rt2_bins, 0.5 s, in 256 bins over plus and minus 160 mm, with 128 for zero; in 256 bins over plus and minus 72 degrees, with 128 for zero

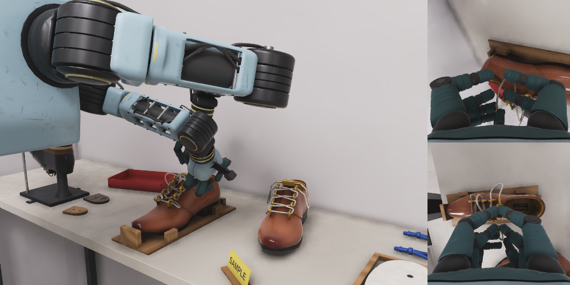R 477 -42 165, -1 32 -95, 100 -7 -4, 0, tips 19 -6 130, 19 7 130, -19 8 131, -19 -8 131. L 489 -100 118, 61 36 -71, -79 18 -58, 12, tips 19 14 109, 19 -14 110, -19 -14 109, -19 14 109. Base. Camera -231 -683 396, 77 61 -18, 62 -79 -2

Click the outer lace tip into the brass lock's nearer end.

0 128 128 128 128 128 128 255 128 128 128 128 128 128 128 128 128 128 128 128 124 129 136 127 128 127 225 128 128 128 128 128 128 128 128 128 128 128 128 128 128 128
